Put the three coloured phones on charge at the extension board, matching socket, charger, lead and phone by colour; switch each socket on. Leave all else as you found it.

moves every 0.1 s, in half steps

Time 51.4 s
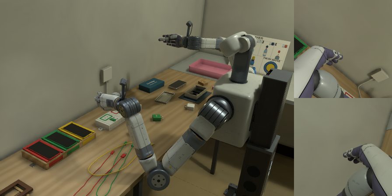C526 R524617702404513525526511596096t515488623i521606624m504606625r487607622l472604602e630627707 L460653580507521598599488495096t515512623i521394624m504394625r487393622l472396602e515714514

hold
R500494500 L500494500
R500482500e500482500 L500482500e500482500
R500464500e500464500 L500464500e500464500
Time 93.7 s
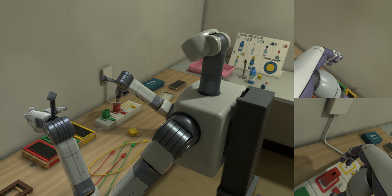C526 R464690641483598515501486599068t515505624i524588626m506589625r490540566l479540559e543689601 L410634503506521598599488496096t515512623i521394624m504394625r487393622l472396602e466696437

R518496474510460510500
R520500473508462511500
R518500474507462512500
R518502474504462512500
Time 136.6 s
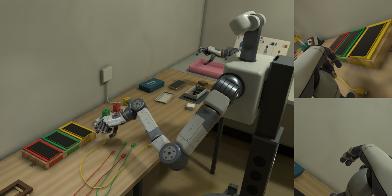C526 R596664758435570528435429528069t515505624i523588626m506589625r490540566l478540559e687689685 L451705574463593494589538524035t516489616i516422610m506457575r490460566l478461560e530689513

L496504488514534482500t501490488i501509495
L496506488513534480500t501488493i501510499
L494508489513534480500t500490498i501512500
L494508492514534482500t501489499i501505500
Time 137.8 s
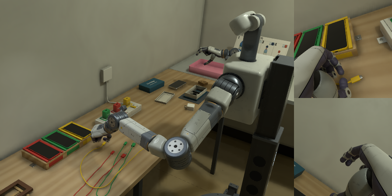C526 R596664758435570528435429528069t515505624i523588626m506589625r490540566l478540559e687689685 L450712572506595529594505466003t517467605i518441607m506457574r490460565l479461559e530669492

L500512503504508495500t500504502i499494502
hold
hold
L500500500500500500500
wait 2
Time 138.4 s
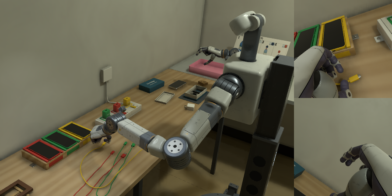C526 R596664758435570528435429528069t515505624i523588626m506589625r490540566l478540559e687689685 L450713572508595530593503464007t518469607i518437608m506456574r490460566l479461559e530669493

L503512508
L508526517
L507536520
L504534515
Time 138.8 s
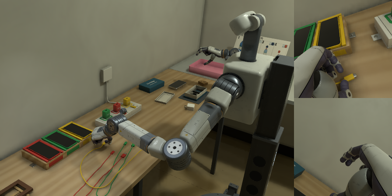C526 R596664758435570528435429528069t515505624i523588626m506589625r490540566l478540559e687689685 L451717574508595530593503464007t518469607i518437608m506456574r490460566l479461559e530672494

L500530507
L501526504
L501518502
hold
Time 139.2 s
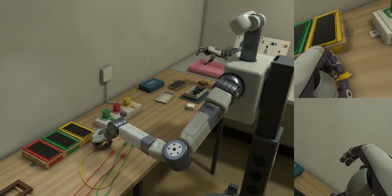C526 R597664758434570528435429528069t515505624i523588626m506589625r490540566l478540559e687689685 L451721575508595530593504464007t518469605i518437608m506456574r490460566l479461559e530674496

hold
L500510500
hold
Lt499496501i500505500
hold
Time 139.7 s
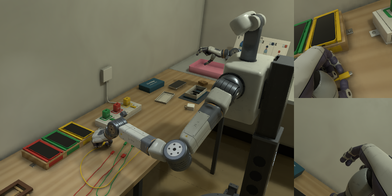C526 R597664758434570528435429528069t515505624i523588626m506589625r490540566l478540559e687689685 L451721575508595530593504464004t518467605i518439608m506456574r490460566l479461559e530674496

Lt500496501i501505500
Li501505500
Lt500502501i500501500
Lt500499499i501503498m500500499r500500499l500500499
Li500503498m500500498r500500498l500500498
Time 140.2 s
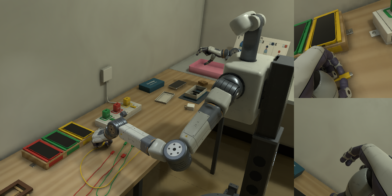C526 R597664758434570528435429528069t515505624i523588626m506589625r490540566l478540559e687689685 L451721575508595530593504464001t518466605i519443608m506456574r490460566l479461559e530674496

Lt499497500i500504499m500500497r500500497
Lt499498500l501500498
hold
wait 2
L502506499t500497499m500500499r500499499
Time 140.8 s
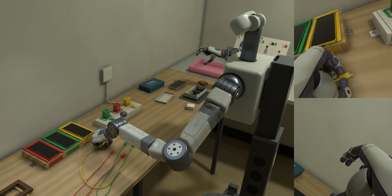C526 R597664758434570528435429528069t515505624i523588626m506589625r490540566l478540559e687689685 L451721575508595530593504464001t518465605i518443608m506456571r490460563l479461557e530674496

L502502499
L502498499
L502490499
L500484500m500500499
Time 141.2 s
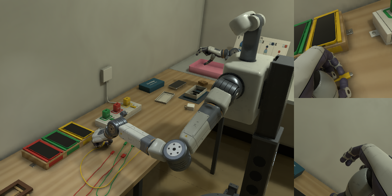C526 R596664758435570528435429528069t515505624i523588626m506589625r490540566l478540559e687689685 L451720575508595530593503464001t518465606i518443608m506456570r490459562l479461557e530674495

L500478500i501504498r500500499l500499499
L500478500t500495498i501506497m500500497r500499498l500499498
L500480500t500494498m500500497r500500497l500500498
L498484501t500493497i501507496m500500497r500500497l500499498
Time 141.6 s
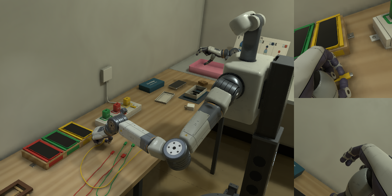C526 R596664758435570528435429528069t515505624i523588626m506589625r490540566l478540559e687689685 L451716575508595530593503464001t518466606i518443608m506456567r490459560l479460554e530672495

Lm500500497l500499498
Lm500500497r500499497l500499498
hold
Li501506497m500499498l500499498
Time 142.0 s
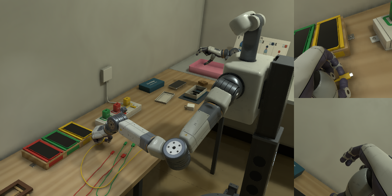C526 R596664758435570528435429528069t515505624i523588626m506589625r490540566l478540559e687689685 L451715575508595530593503464000t517465606i519444608m507456564r490458557l478459552e530672495

Lr499499499
hold
hold
L499492498500494500500
L498484497502486499500
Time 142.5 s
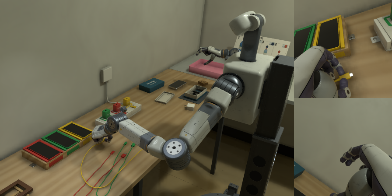C526 R596664758435570528435429528069t515505624i523588626m506589625r490540566l478540559e687689685 L451715575507595530594503466001t517465606i519444608m506455563r490457556l478458551e530672495

L496480498502476496500
L495484496502466493500
L492486496502460493500
L490490497502458493500
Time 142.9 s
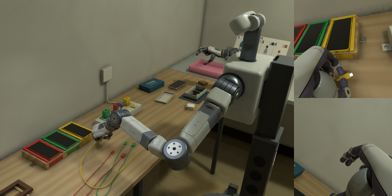C526 R596664758435570528435429528069t515505624i523588626m506589625r490540566l478540559e687689685 L449711575504594533599500489001t517465606i519444608m506455563r490457556l478458551e530673495

L490492497501458492500
L490494497501458492500t502492496i501506498
L490494497502458493500
L490496497502458493500
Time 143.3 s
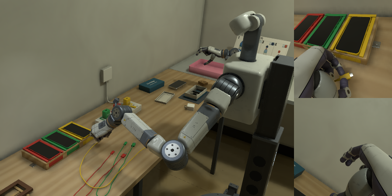C526 R596664758435570528435429528069t515505624i523588626m506589625r490540566l478540559e687689685 L447710574499594535598495518001t518465606i518444608m506455563r490457556l478458551e529677500

L490496497502458493500
L489498498501458492500
L489498498501458492500e484514535
L489500498501458492500e482512536
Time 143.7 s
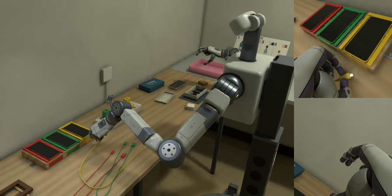C526 R596664758435570528435429528069t515505624i523588626m506589625r490540566l478540559e688689685 L445709574494593536589489545001t518465606i518444609m506455563r490457556l478458551e526681507

L489500498502458493500
L487502500502458493500
L486502501502460493500
L486504501501460492500
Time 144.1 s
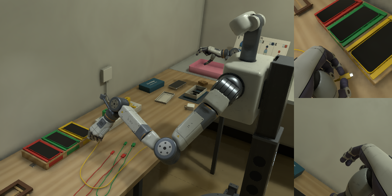C526 R596664758435570528435429528069t515505624i523588626m506589625r490540566l478540559e688689685 L442710574488593535572484567001t518465606i518444609m506455563r490457556l478458551e523684515

L484504502501460492500
L484506505502460493500
L484508505502468496500
L485508506502478496500
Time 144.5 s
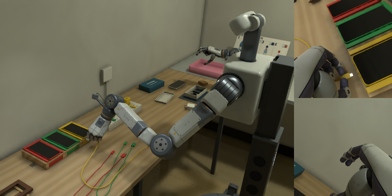C526 R596664758435570528435429528069t515505624i523588626m506589625r490540566l478540559e688689685 L439711574484593533553480582001t518465606i518444609m506455563r490457556l478458551e520685525

L491506504500488497500
L497502502
hold
hold
L498498501495500504500
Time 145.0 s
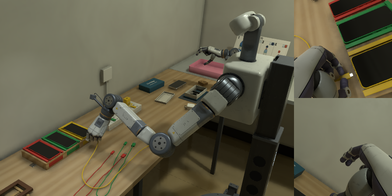C526 R596664758435570528435429528069t515505624i523588626m506589625r490540566l478540559e688689685 L438711575484593532550480584001t518465606i518444609m506455563r490457556l478458551e519685528

L498498501493498508500
L497498502493498508500
L497500502495498504500
L497500502
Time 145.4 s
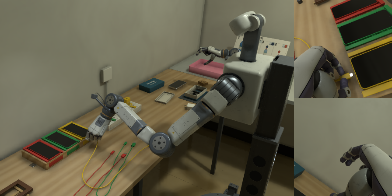C526 R596664758435570528435429528069t515505624i523588626m506589625r490540566l478540559e688689685 L437711575480594528550485585001t518465606i518444609m506455563r490457556l478458551e519685528

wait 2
L500500500
hold
L500500500498500501500
L500500500496500505500
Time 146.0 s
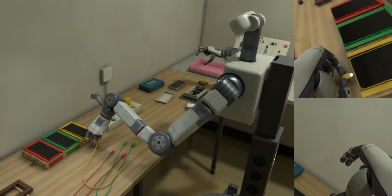C526 R596664758435570528435429528069t515505624i523588626m506589625r490540566l478540559e688689685 L437711575479594527550486586001t518465606i518444609m506455563r490457556l478458551e518685529

L498502501496502505500
L497502502
L492500503
L492498503
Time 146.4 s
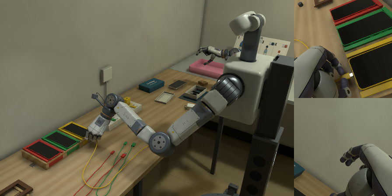C526 R596664758435570528435429528069t515505624i523588626m506589625r490540566l478540559e687689685 L436711575478594526550488586001t518465606i518444609m506455563r490457556l478458551e518685529

L494500505
Lt501490494i501507496
Lt502489494i502508496
L498500504500500500500t502488493i502510495
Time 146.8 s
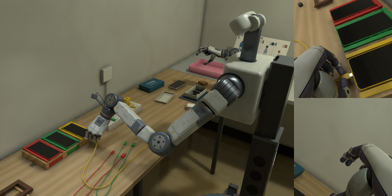C526 R596664758434570528435429528069t515505624i523588626m506589625r490540566l478540559e687689685 L436711575477594526550488586001t517465606i519443609m506455563r490457556l478458551e518685529

Lt502487492i502511494
Lt502486491i502513492
Lt503485491
Lt503482489i503516490
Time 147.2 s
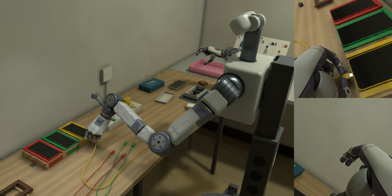C526 R596664758434570528435429528069t515505624i523588626m506589625r490540566l478540559e687689685 L436711575478594526550488586000t518465606i520443609m506455563r490457556l478458551e518685529

L494500505502500496500t504475482i504523483
L490498507505498494500t504474480i504524481
L489500508507498492500t505473480i505525481
L488500511
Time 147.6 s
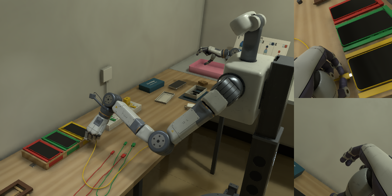C526 R597664758434570528435429528069t515505624i523588626m506589625r490540566l478540559e687689685 L436711576481594528549484586000t517464606i518443609m506455563r490457556l478458551e517685531

L487500510503500498500i506525480
L487502510
hold
L492502509
hold
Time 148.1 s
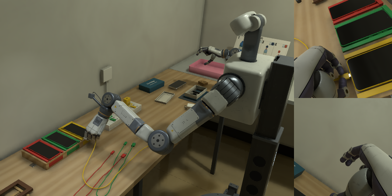C526 R597664758434570528435429528069t515505624i523588626m506589625r490540566l478540559e687689685 L435711576481594529548483586000t516464606i518443609m506455563r490457556l478458551e517684531

L492502509500498500500
L490502510500496500500
L488502511501494502500
L487502512501496502500
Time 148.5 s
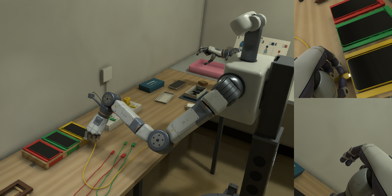C526 R597664758434570528436429528069t515505624i523588626m506589625r490540566l478540559e687689685 L435711576480594528546483587000t515463606i518443609m506455563r490457556l478458551e517685532

L485502514t506475481i507526478
hold
hold
L490502507500500500500
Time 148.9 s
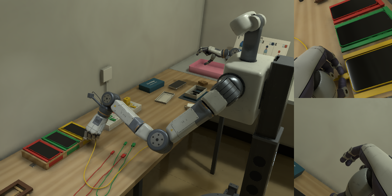C526 R597664758434570528435429528069t515505624i523588626m506589625r490540566l478540559e688689685 L434711577480594528545484588000t515463606i518443609m506455563r490457556l478458551e516684533

hold
Lt505480487i505521485
L495500506t502493496i502508496
L497500502t500501500i500499500e498494494
L498500501t500503500i499497500
L500498500t500506501i499495500
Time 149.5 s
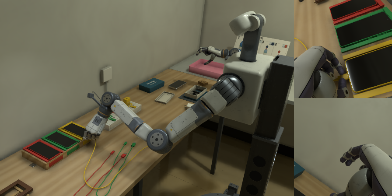C526 R596664758435570528435429528069t515505624i523588626m506589625r490540566l478540559e688689685 L434711577479594528545484588001t515465606i518442609m506455563r490457556l478458551e516684532

L504490499t501506500i499493499m500501505r500501502l501502502
L506480495t502503500i500496499m500501506r500502506l500501502
L510466490m500500506r500502506l501502506
L515458486m500500506r500500502l500501504
